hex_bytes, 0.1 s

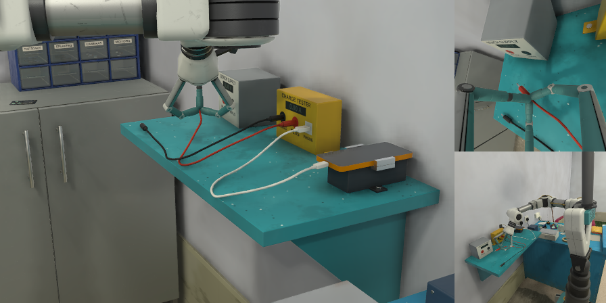R -61 342 1279, -2 80 60, 3 60 -80, 0, tips 0 -5 163, 7 2 168, -7 2 168. Camera 375, 0 31 95, 100 1 0

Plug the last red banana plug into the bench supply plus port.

7EB7D581781A87C8A7FFF800800800800800800800800800
